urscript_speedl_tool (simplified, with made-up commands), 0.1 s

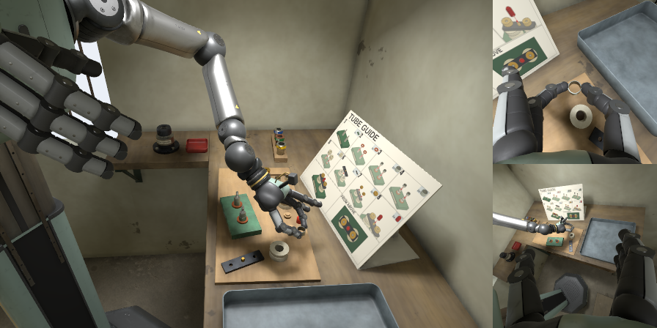R -144 124 289, 66 61 45, 44 17 -88, 126, tips 0 -75 145, 23 74 147, 0 74 147, -23 74 147. L 150 575 568, 66 64 -39, -53 3 -85, 18, tips 0 18 145, 23 -90 139, 0 -17 146, -23 -91 138. Base. Camera 695, 1 56 83, 100 -3 0

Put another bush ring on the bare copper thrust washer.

right: speedl(in_tool([0.001, -0.005, 0.001, 0.00, 0.00, 0.00]), a=5)
right: rq_move(0)
right: set_thumb([0.000, 0.000, 0.000])
right: set_index([0.000, 0.000, 0.000])
right: set_middle([0.000, 0.000, 0.000])
right: set_ring([0.000, 0.000, 0.000])
left: speedl(in_tool([-0.141, -0.070, -0.168, 0.09, -0.02, -0.08]), a=5)
left: rq_move(248)
left: set_thumb([0.000, -0.009, -0.001])
left: set_index([0.000, 0.000, 0.000])
left: set_middle([0.000, 0.013, -0.002])
left: set_ring([0.000, 0.014, 0.009])
set_base([0.000, 0.000, 0.00])
